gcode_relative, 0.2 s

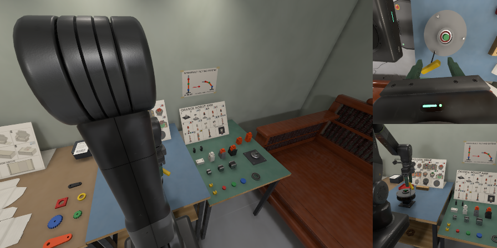R 345 -45 200, 0 0 -100, 99 17 0, 65. Base. Camera -87 -30 739, 77 -27 -58, -33 -94 0

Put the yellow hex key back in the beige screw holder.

G91 G1 X0.3 Y-0.2 Z0.0 A0.1 B0.0 C-0.3 S98.4
